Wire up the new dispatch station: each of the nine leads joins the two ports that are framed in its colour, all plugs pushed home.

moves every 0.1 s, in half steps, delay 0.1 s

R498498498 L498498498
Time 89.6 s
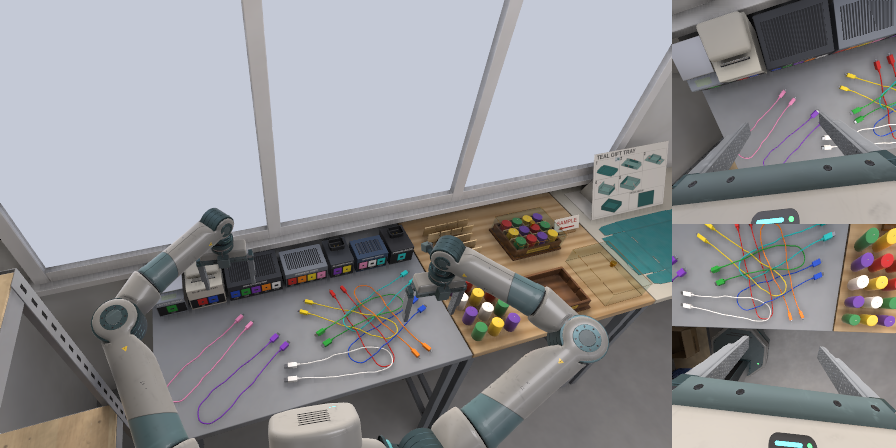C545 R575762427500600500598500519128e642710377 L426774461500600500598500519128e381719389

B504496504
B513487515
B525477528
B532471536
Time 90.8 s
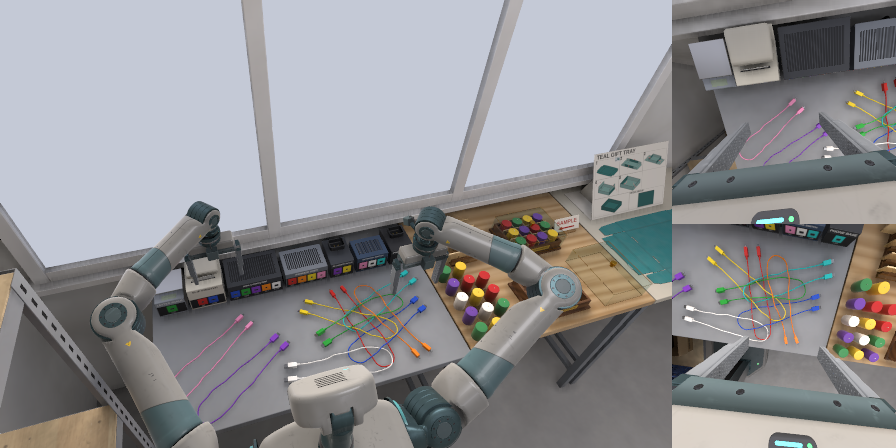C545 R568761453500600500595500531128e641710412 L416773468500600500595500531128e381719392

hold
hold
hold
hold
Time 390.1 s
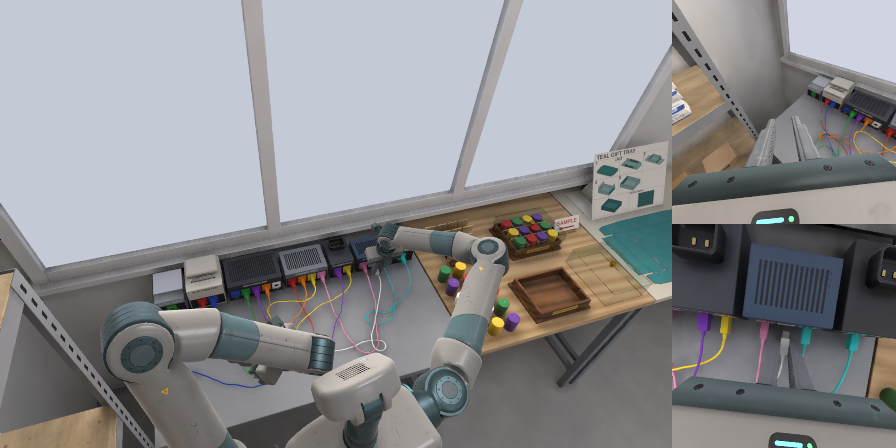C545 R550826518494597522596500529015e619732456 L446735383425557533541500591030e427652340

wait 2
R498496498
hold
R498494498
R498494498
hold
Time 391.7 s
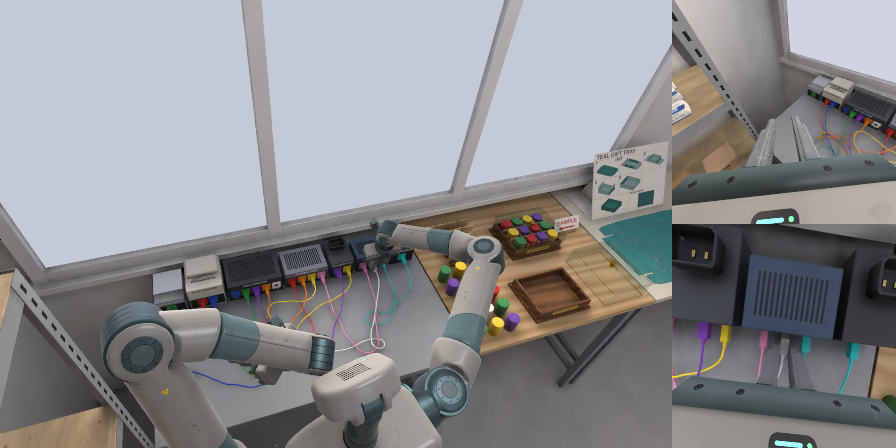C545 R548826522493598521596501529015e617733457 L446735383425557533541500591030e426652340

R492496523
R492498523
R492498521
hold
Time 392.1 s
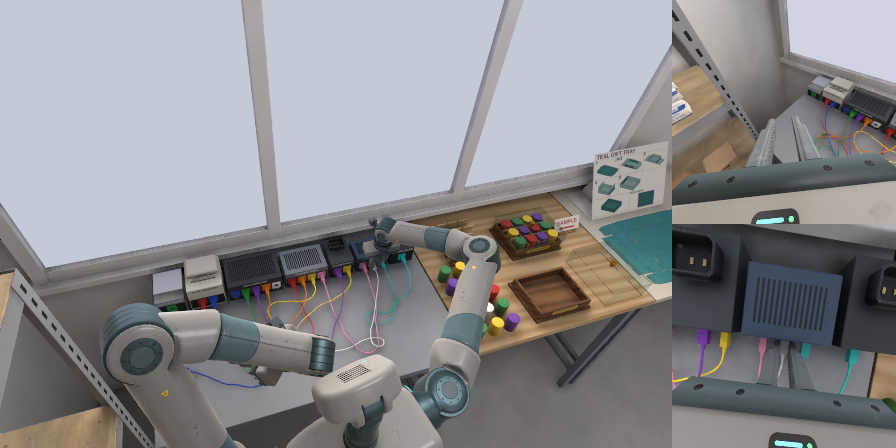C545 R548826524494598519596501529015e614733459 L446735382425557534541499591030e426652341

R493498519
R496498512
R497498504
R498498498
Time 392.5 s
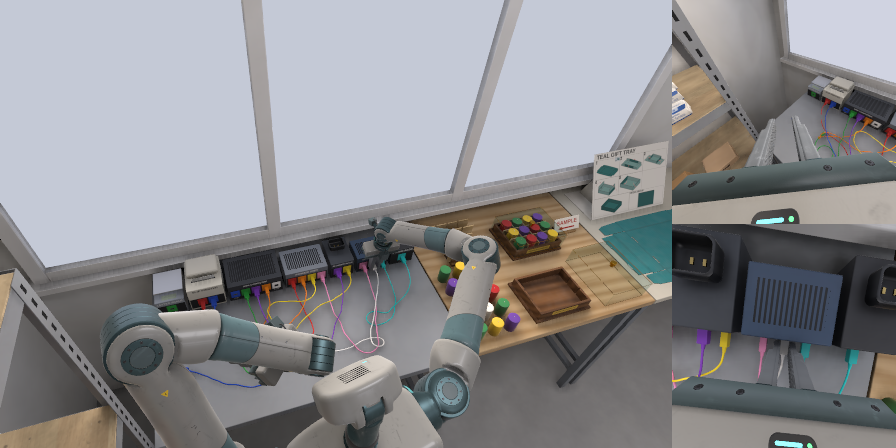C545 R548826524494598520596500529015e614733459 L446735383425557533541500591030e426652341

R499498496
hold
hold
hold
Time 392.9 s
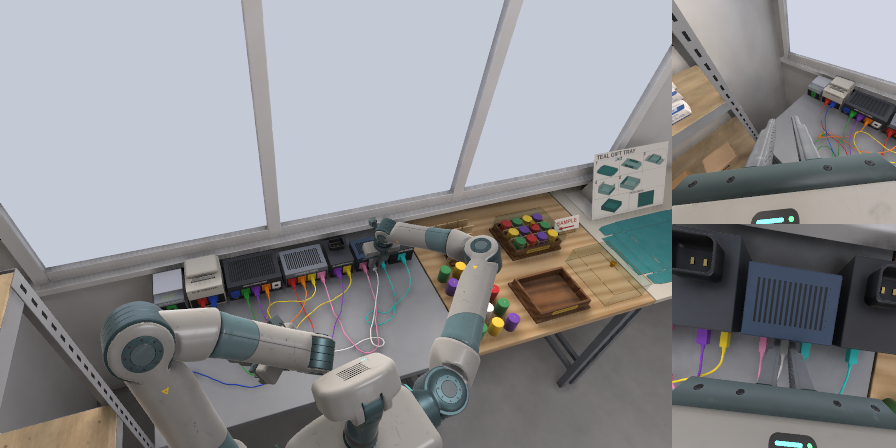C545 R548826524494598521596500529015e615733458 L446735383425557533540500591030e426652341

R499496496502500500510
hold
R499496496
hold
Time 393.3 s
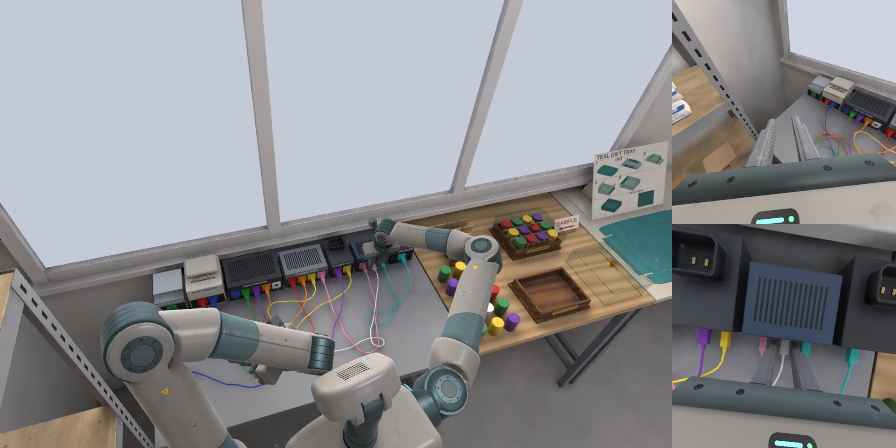C545 R548826523493597522596500529025e615733458 L445735383425557533540500591030e426652340

R501490496
R502476490
R498454477500494500506e512476490
R491430458500486500500
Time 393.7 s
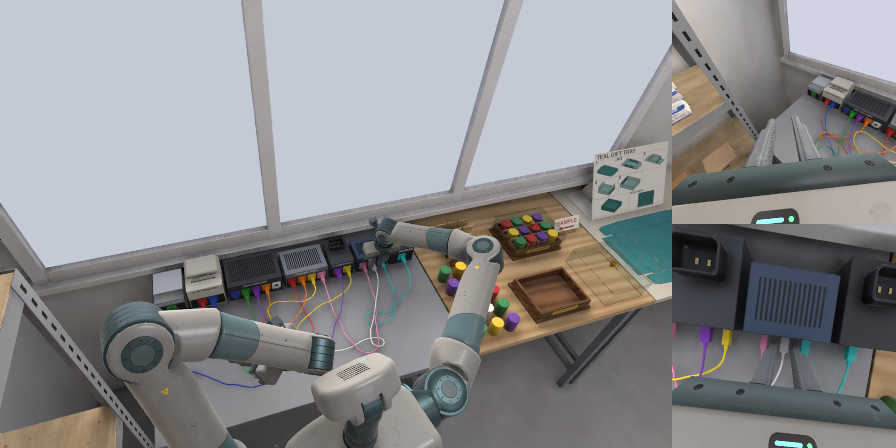C545 R548824522493597522596500529025e616733458 L446735383425557533541500591030e427652340

R470426436500476500500
R443446414498468500500
R421472400498462500500
R410490396498458500500e476486510
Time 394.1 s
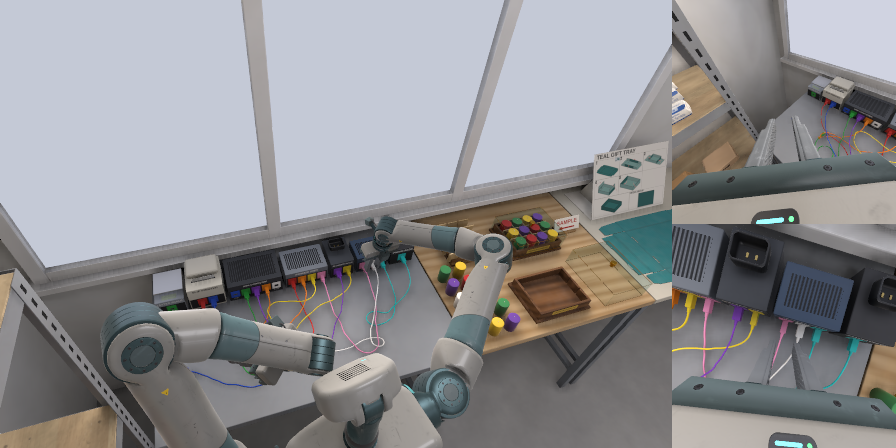C545 R542813510490597520590500544031e620727455 L446735383425557533540500591030e427652340

R408496395498458500500e465482514
R408498393498458500500
R409498392498458500500
R408498393498458500500
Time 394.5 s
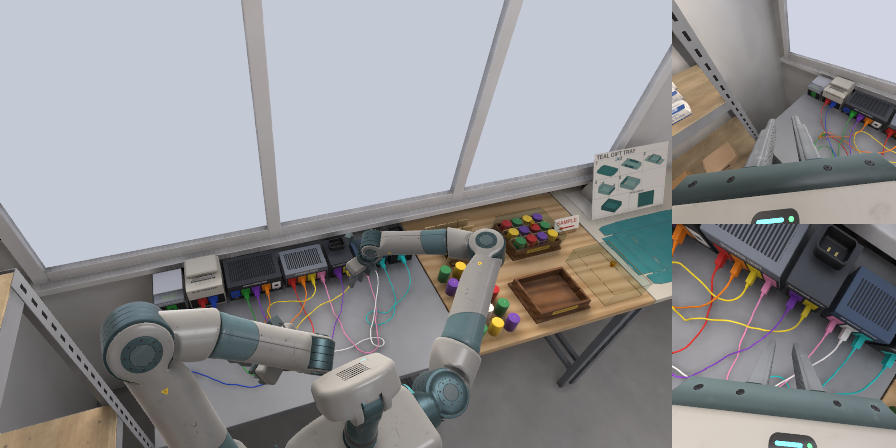C545 R525812491486598517575500566031e615724457 L445735383425558533540500591030e426652340

R408498393500458500500e435486524
R408498395500458500500e425482524
R408498393498458500500e421482523
R408498393498458500500e413488524
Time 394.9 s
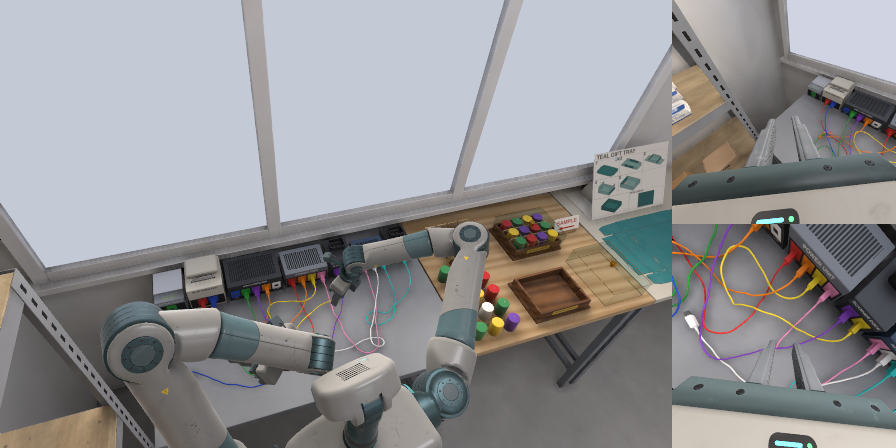C545 R509812472482598513555499583031e604721461 L446735383425557533540500591030e427652340

R408498393498458500500e409488521
R408498393498458502500e400490518
R408502393498458502500e394492515
R410508396500460500500
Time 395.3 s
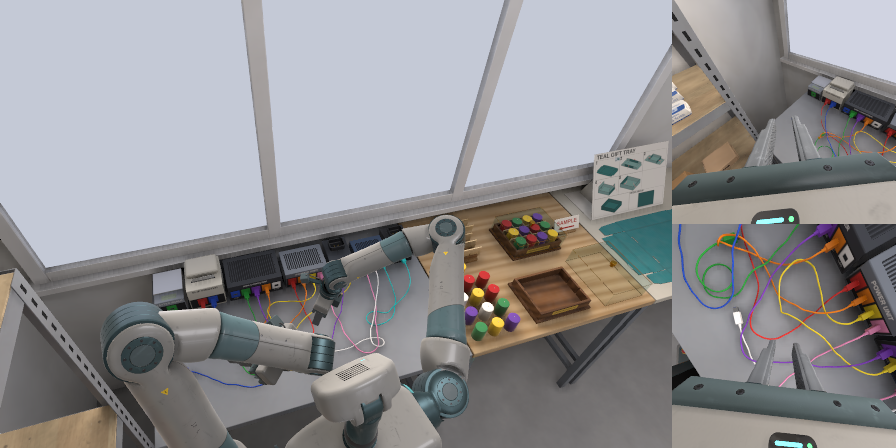C545 R491812451480598506528500596031e582718465 L446735383425557533540500591030e427652340

R415524401500460500500
R424544410500462500500
R443554430498468500500
R462548451500478502500
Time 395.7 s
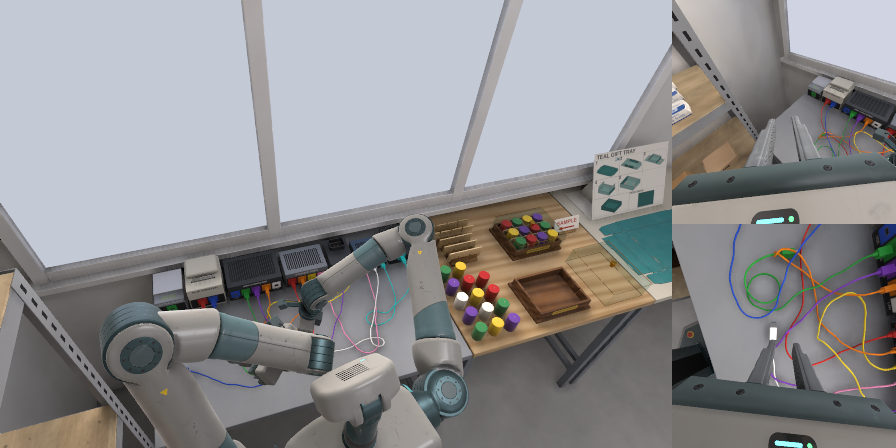C545 R477819434480598501505500600031e562722466 L445735383425558533540500591030e427652340

R480530472500488502500e469520503
R492514487
hold
hold
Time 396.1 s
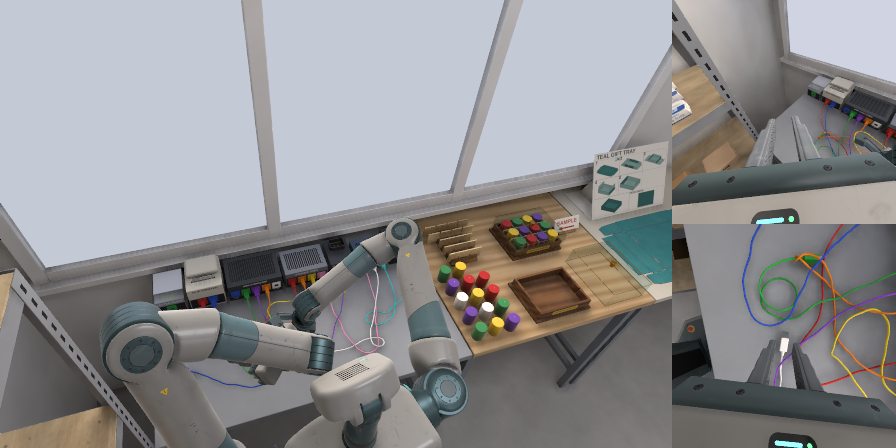C545 R474823431479598500499500600031e557724466 L445735383425558533541500591030e427652340

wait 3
R502500498
R504500499
hold
hold
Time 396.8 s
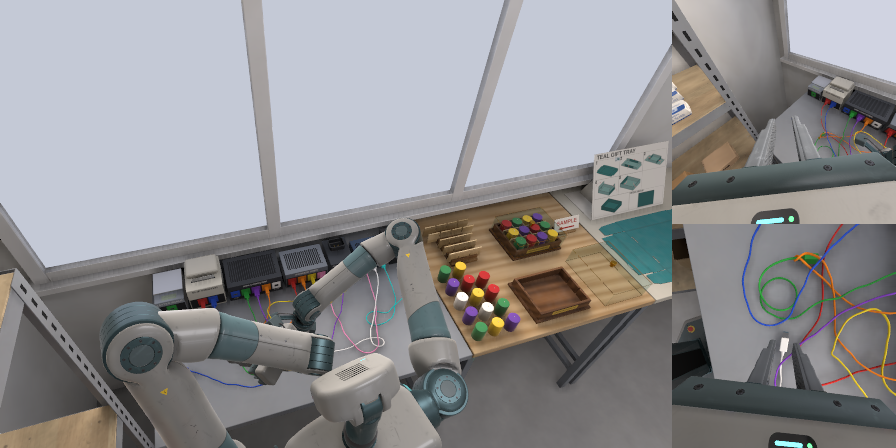C545 R474824431479598500500500600031e558725467 L445735383425558533541500591030e427652340

hold
R500506498500500500495
R501516496
R503528496
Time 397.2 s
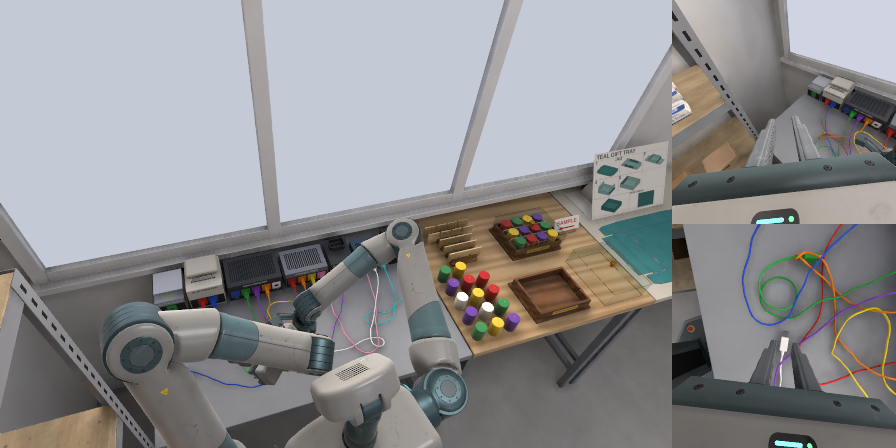C545 R474824431479598500500500600026e558725467 L445735383425558533541500591030e427652340

R503534496
R501532496
R501526496
R500516498
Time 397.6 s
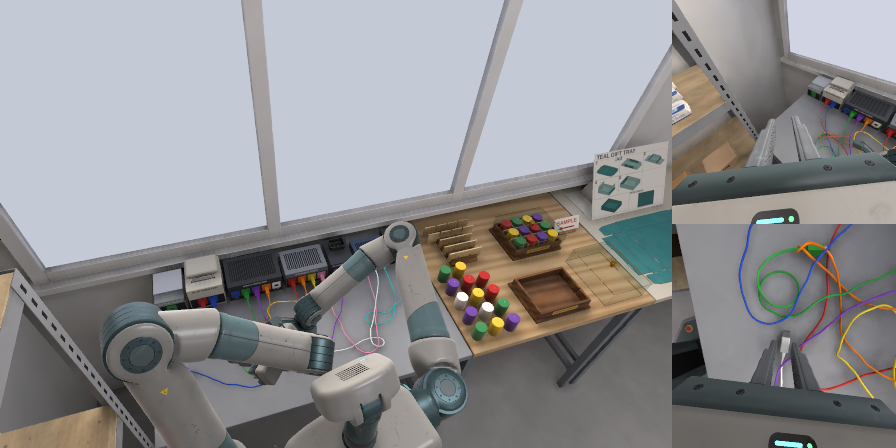C545 R475831431479598500500500600026e556730468 L445735383425558533541500591030e427652340

R500508498
R500504498
hold
hold
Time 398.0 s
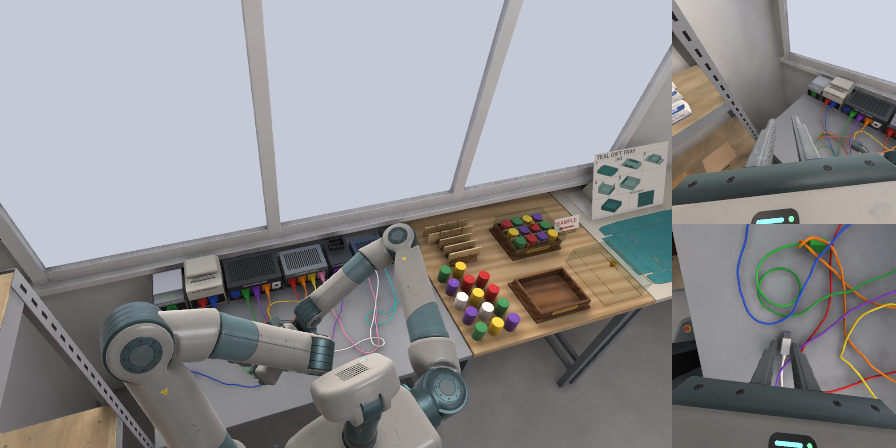C545 R475832431479598500500500600026e556731468 L445735383425558533541500591030e427652340

hold
R500498498500500500474
hold
hold
hold
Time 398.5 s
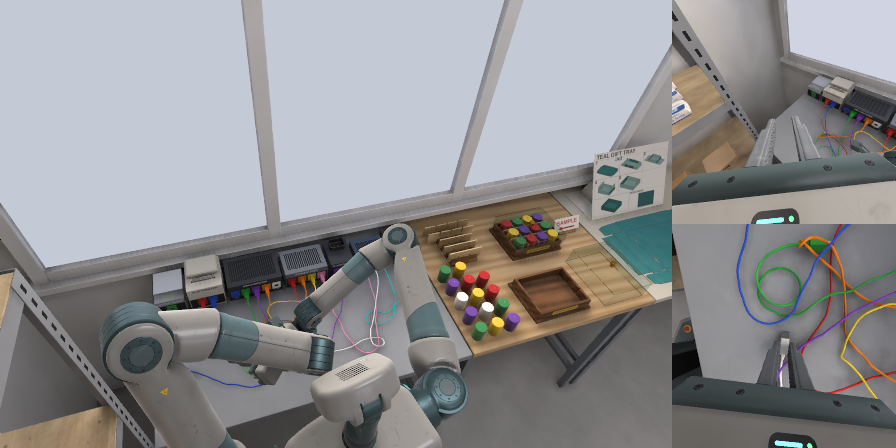C545 R475832431479598500500500600015e556731468 L445735383425557533541500591030e427652340

hold
hold
R514496498
R529488499
R533460497501500504500e547472500
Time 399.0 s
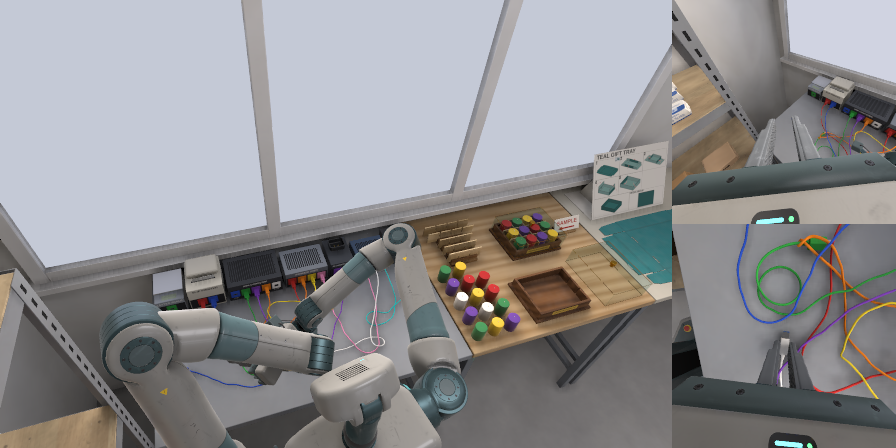C545 R476832431479598500500500600015e557731468 L445735383425558533541500591030e427652340

R521428497500500512500e558456495
R484404499501500529500
R445400499501500541500
R417412498500500549500
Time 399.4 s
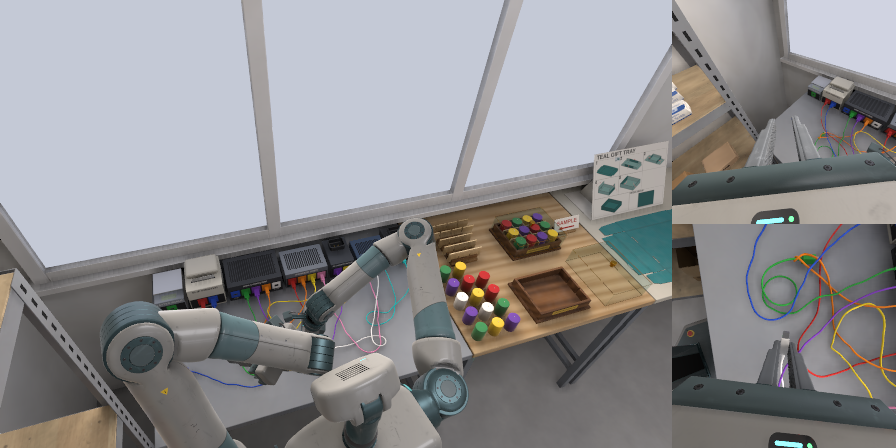C545 R475817431465594500500500600015e569724467 L446735383425557533541500591030e427652341

R407424499500500549500
R421444499499500540500
R445462499501500529500
R472480499501500516500
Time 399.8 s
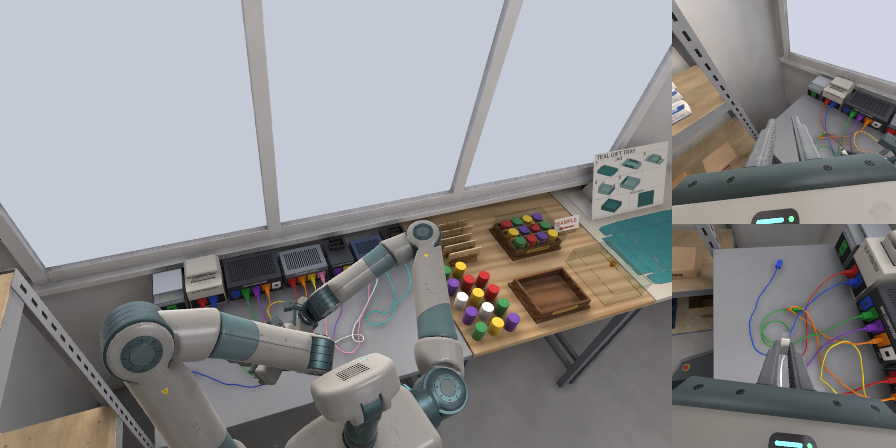C545 R462807431444583500500500600015e572728468 L445735383425558533541500591030e427652341

R488492498501500508500
R496496497
hold
hold
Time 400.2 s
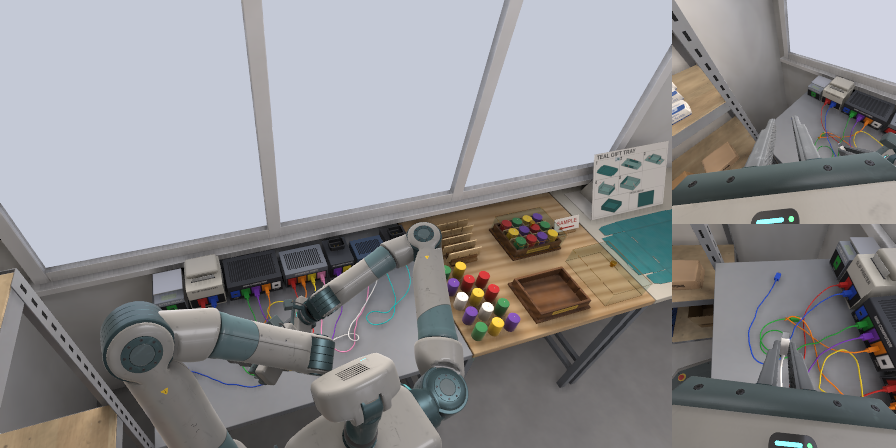C545 R460805431440580500500500600015e573730468 L445735383425557533541500591030e427652341

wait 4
R500500510501510496500
R499504528499522492500e484488499
R500508559498542486500e474482500
R502510587495558481500e458480495
R502512608494572477500
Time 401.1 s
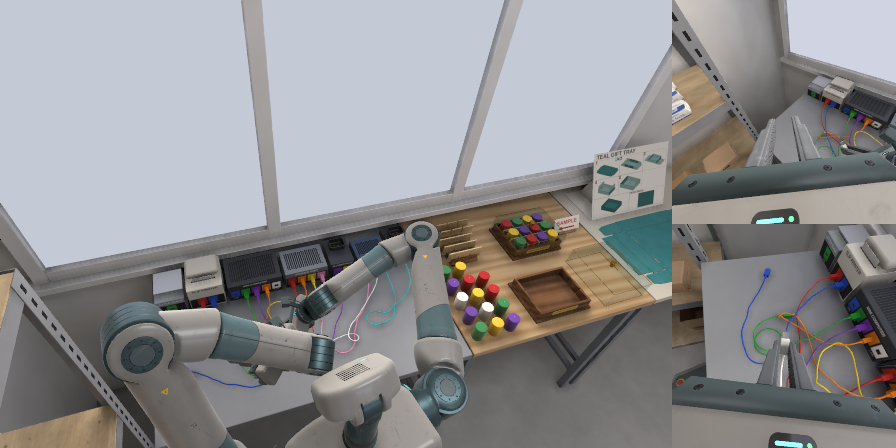C545 R460806436444582507512500599015e571729468 L445735383425557533541500591030e427652340

R503514618490580474500
R504514622488582474500
R504514622486584477500
R502520622483584479500
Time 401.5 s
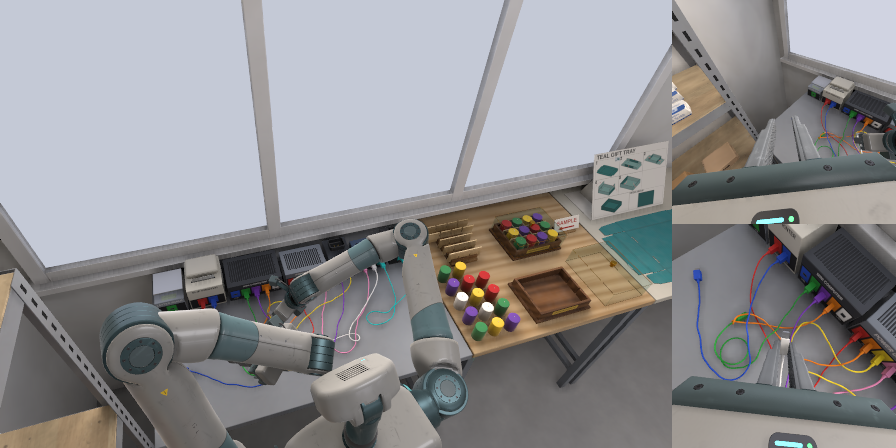C545 R460809457465591523556501583015e561726467 L445735383425557533540500591030e427652340

R501528618481582483500
R496544607480572487500e438532496
R494558594483558491500
R492558570490536496500
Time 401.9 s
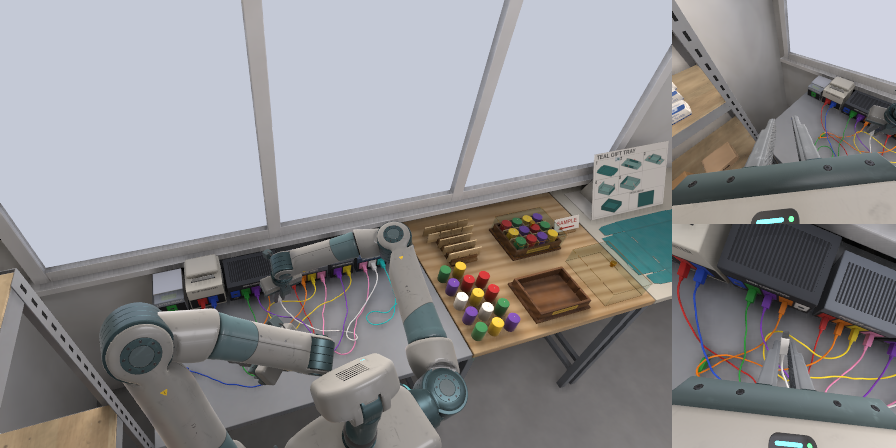C545 R459815478489597523590500544015e549729466 L445735383425557533541500591030e427652340

R492550545
R494534525
R496520512
R499508504
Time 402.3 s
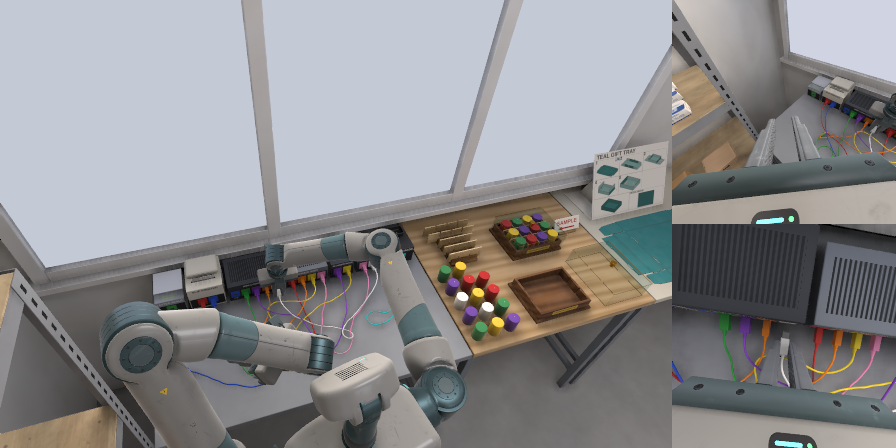C545 R458824489494598519596500529015e544736466 L445735383425558533541500591030e427652340

R500502500
hold
hold
R499498504
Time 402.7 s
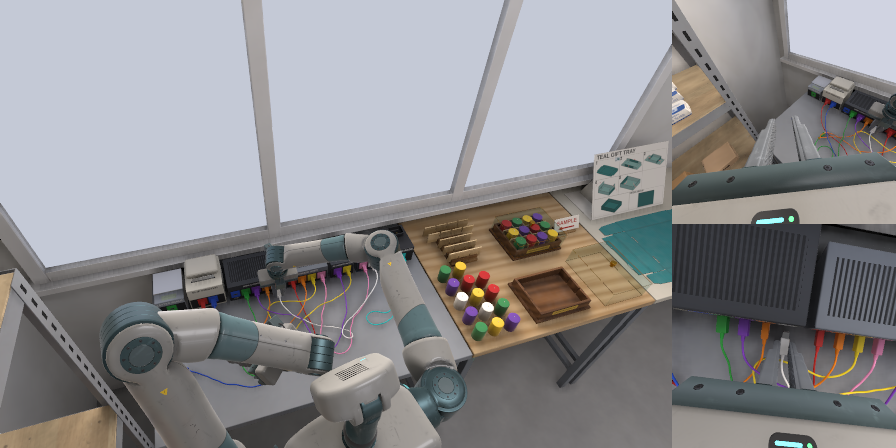C545 R458825490494598520596500530015e543737466 L445735383425557533541500591030e427652340

R496498510
R495498515
R495498517
R494498523
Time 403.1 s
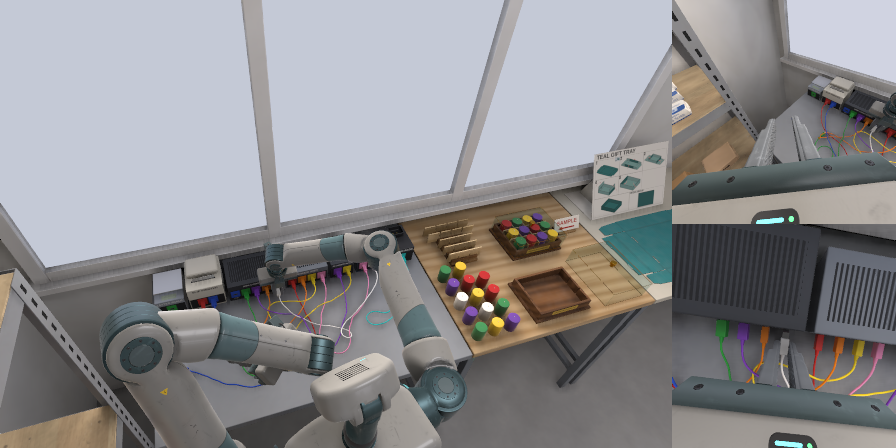C545 R457826492494598520596500530015e543738466 L445735383425558533541500591030e427652340

R491498527502502500500
R491496527
R491496527
R493496529
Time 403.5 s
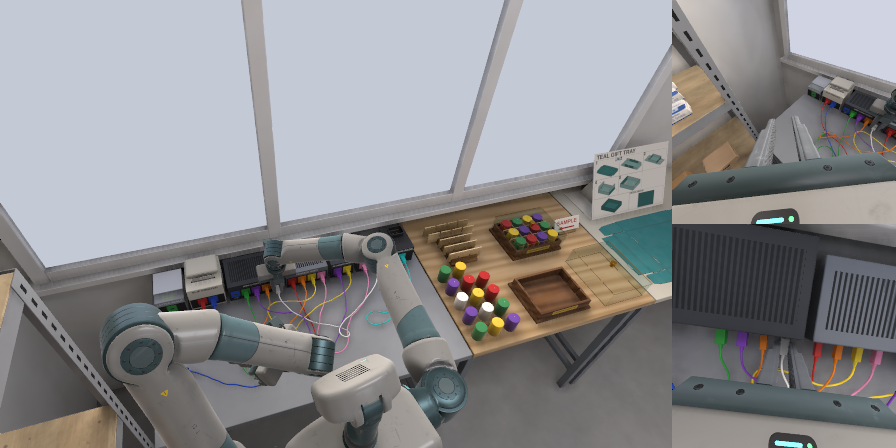C545 R456826495495598518596500529015e540739465 L446735382425557533541499591030e427652340

R493496527
hold
R494498521508500503500
R496498513
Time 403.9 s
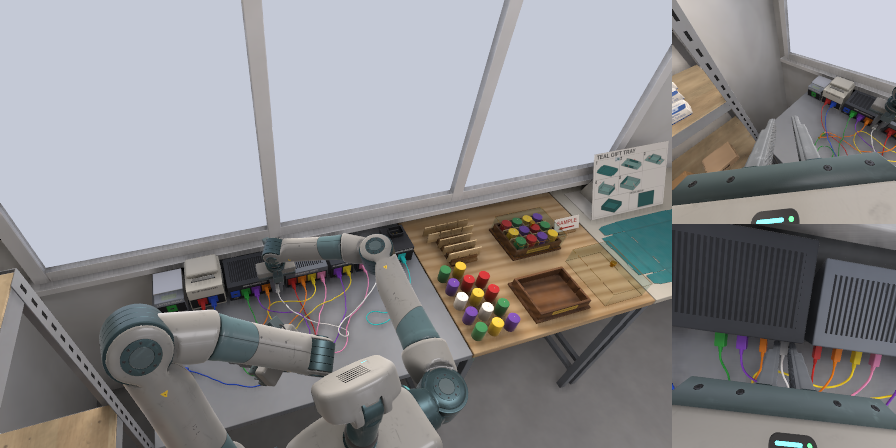C545 R456826495496598517596499529015e539740465 L446735382425557533541499591030e427652340

R499498506
R500498500
R500498498
R500496498
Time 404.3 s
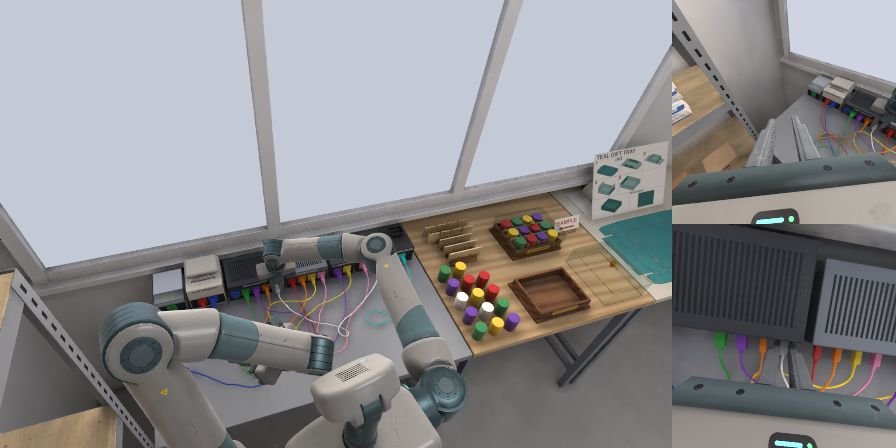C545 R456826495495598518596500529015e540739465 L445735383425558533540500591030e426652341

R500496498
hold
hold
R500496498504500501510
hold
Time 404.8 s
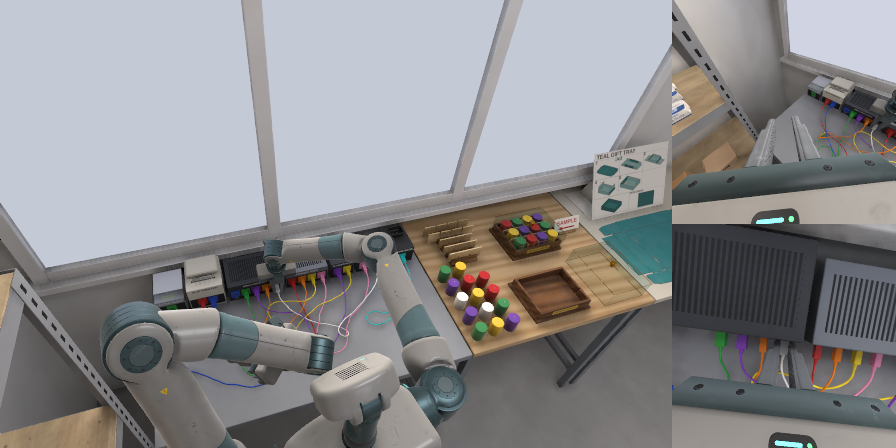C545 R456826495494598519596500529015e541739466 L445735383425558533540500591030e427652340

hold
hold
R503490496500500500500 L502500500500500502500
R503472492 L506502503499498504500
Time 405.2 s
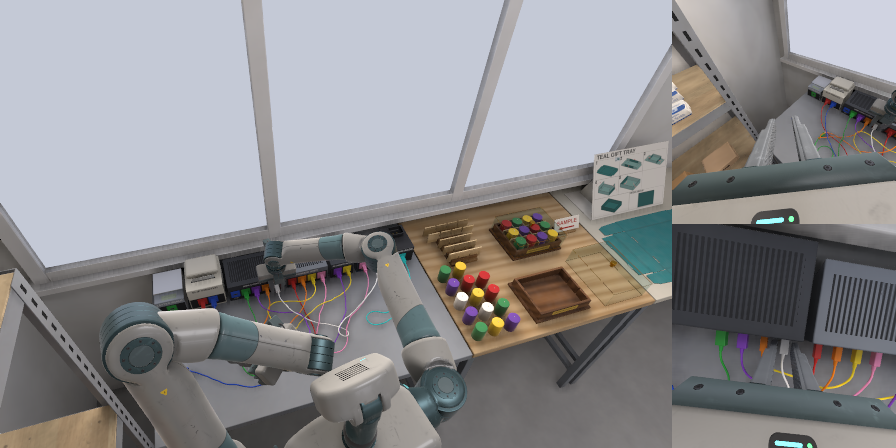C545 R456825495494598520596500529025e541738466 L445735383425557533541500591030e427652340

R510444477500504500500 L511506510501492508500
R519416457498514500500 L517510517502486514500
R538416429498522500500 L523514522501482518500
R557438402498528500500e543442499 L526516525501482520500
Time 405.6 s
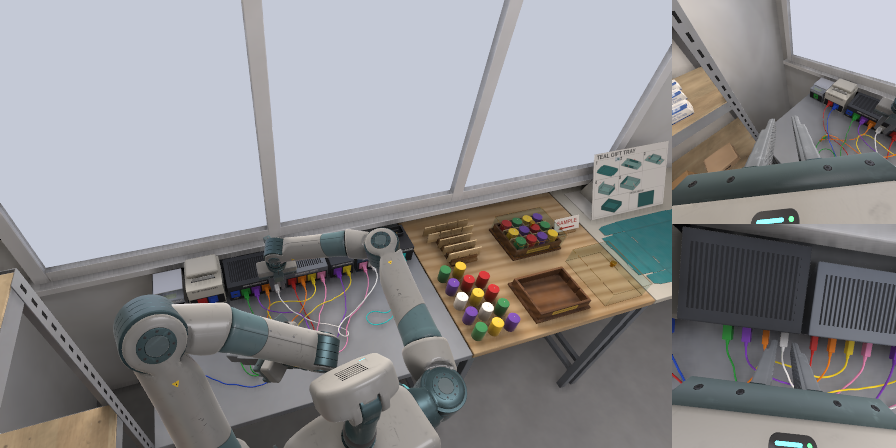C545 R457817491494598520596500526025e544733466 L447736385421554530537501593030e433651345

R572468382496532499500e551454500 L523514522499484516500
R580488373496532499500e549464500 L517510517500488512500
R580496371496532497500 L509506508501492506500
R578498373494532497500
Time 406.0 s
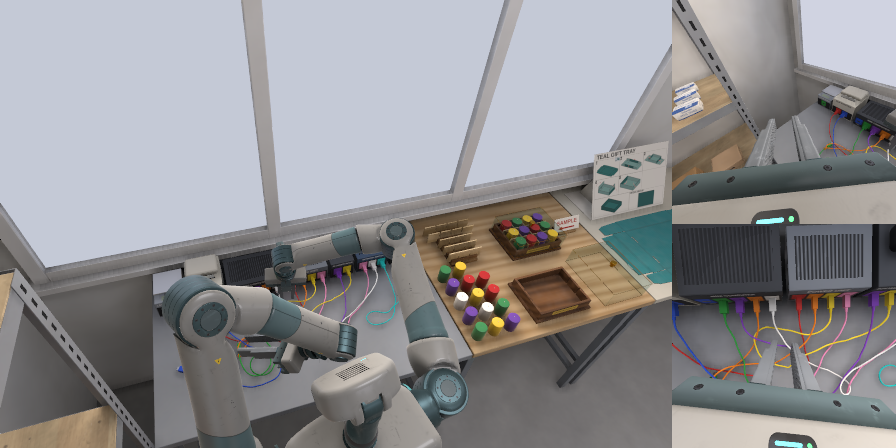C545 R469809473497598520600501508025e553723466 L451739389413545521526505596030e448653356

R567498390494528497500
R550500417496522499500
R533500449498514500500
R516500474
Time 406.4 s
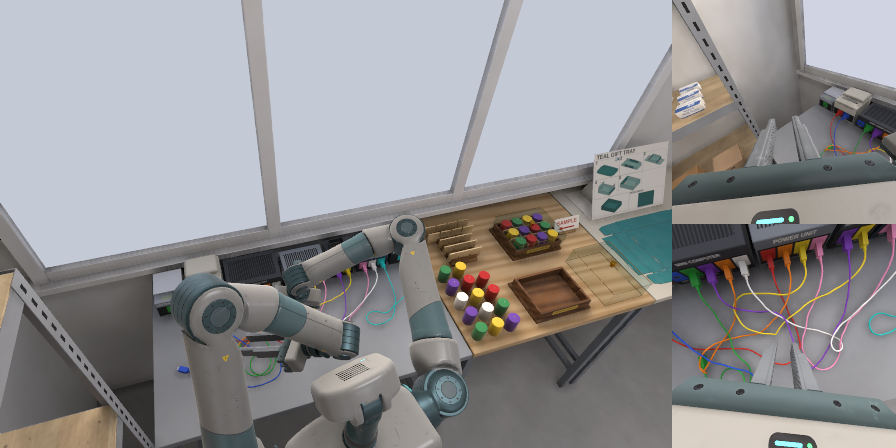C545 R482809453501598518600501491025e559720466 L451740390412544520524505597030e450654358

hold
hold
hold
hold
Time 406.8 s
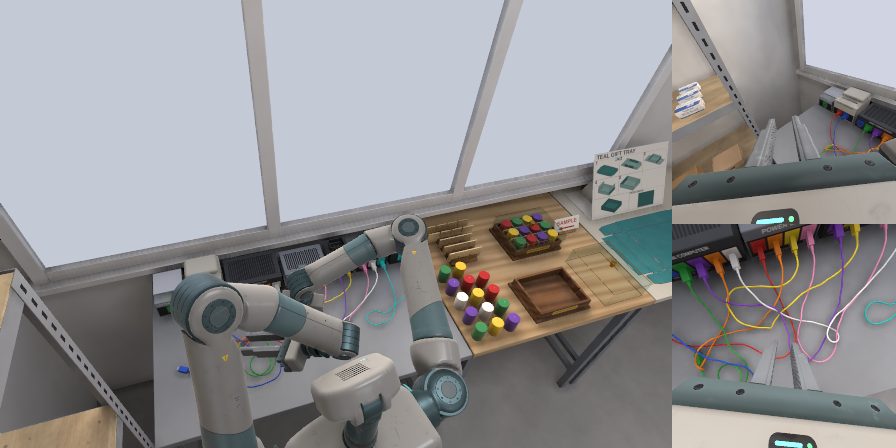C545 R484809451502598518599500488025e560720466 L451740390412544520525505597030e450654358

hold
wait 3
B500501505
B501503517
L497500495 B502506533
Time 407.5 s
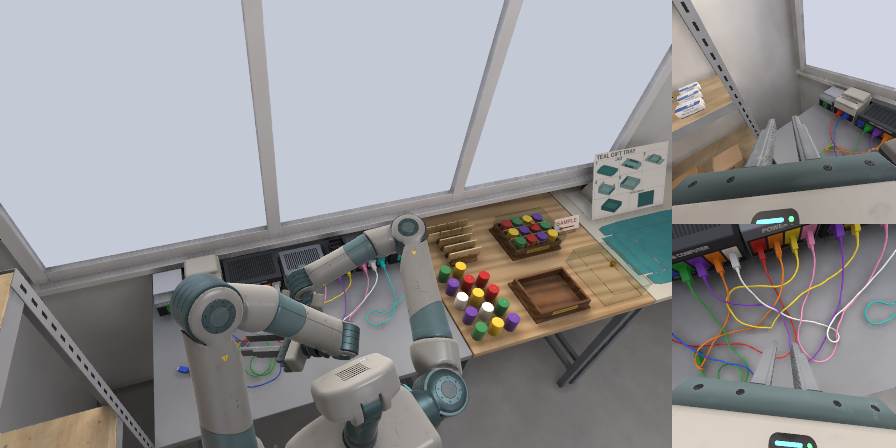C545 R483809450502598518599500489025e556720466 L451740389412544519523505597030e449654356

L493500495500500500500 B503509548
R495498495500500498500 B504512559
R497498495 B505513565
B504512565
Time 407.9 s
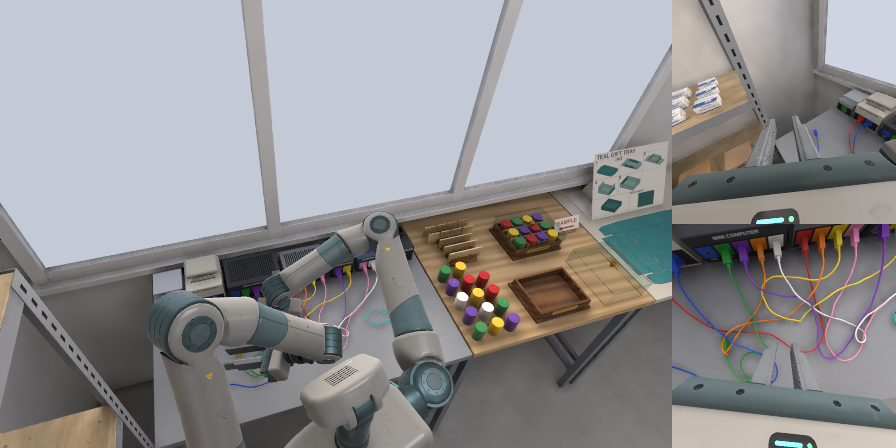C545 R462809443499598518600500502025e535720468 L438740378410544507511506599030e441654346

B503511560
B503509550
B503507536
B501503519
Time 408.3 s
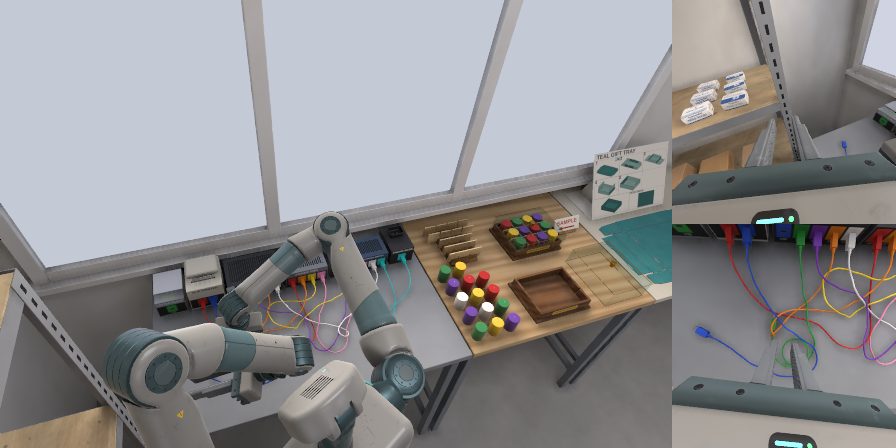C545 R436809428497598518598500519025e502720467 L423740360411544491493505600030e433654330

hold
hold
hold
hold
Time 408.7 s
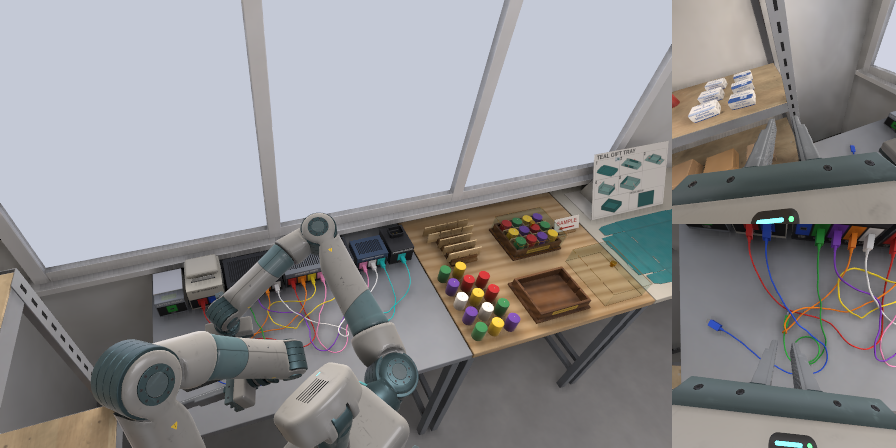C545 R431809425496598517597500523025e497720466 L422740357411544488489505599030e432654326

hold
hold
hold
hold
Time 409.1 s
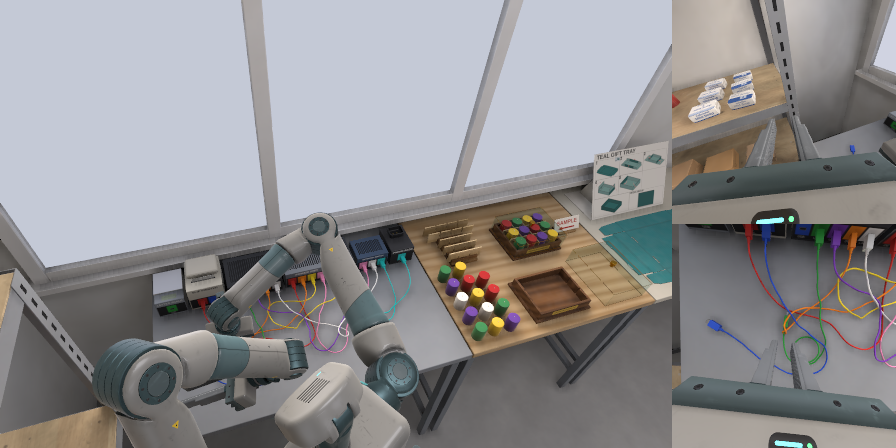C545 R431809425496598517597500523025e497720466 L421740357411544488489506599030e432654327

R502510498498498502492
R502524498495496505500
R506550501492490513500
R508570503489486518500
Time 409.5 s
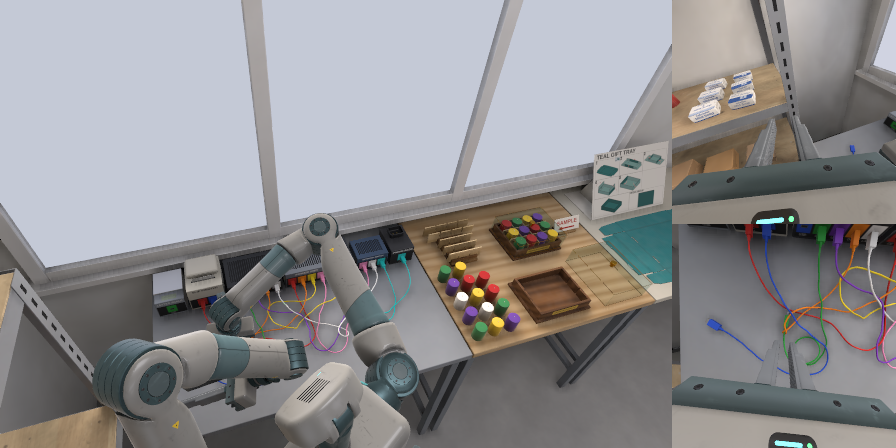C545 R431812425494599515597502524017e499724468 L422740357411544488489505599030e432654327

R506584501485484520500
R500584498485486518500
R497568495490490512500e528558517
R495550495e509536508
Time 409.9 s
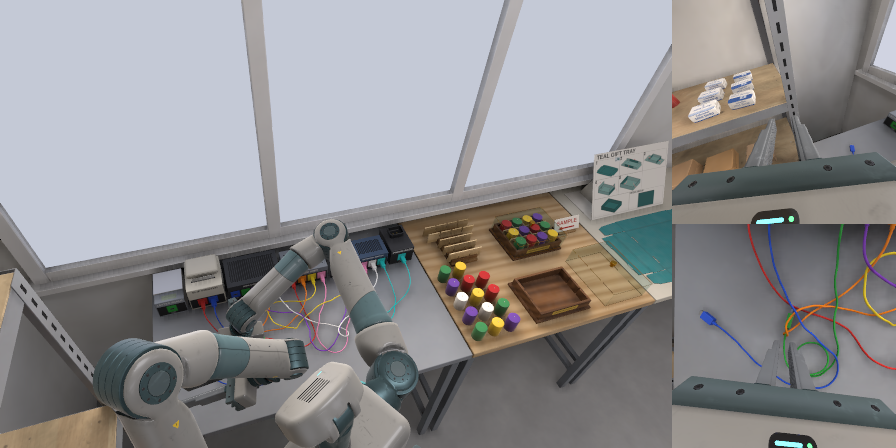C545 R432827426482598505593515532017e507737473 L422740357411544488490506599030e431654327

R495528495
R497516495
hold
hold
